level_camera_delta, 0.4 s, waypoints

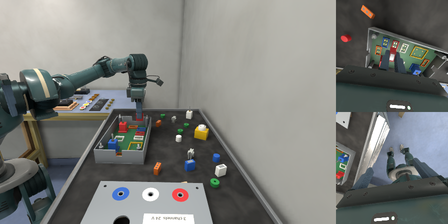R -395 157 331, 0 100 0, -68 0 -73, 110. L -109 278 665, 1 100 1, 6 1 -100, 14. Base. Camera 1457, 1 37 93, 100 -3 0

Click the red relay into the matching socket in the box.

R500500500 L502526491500505500492
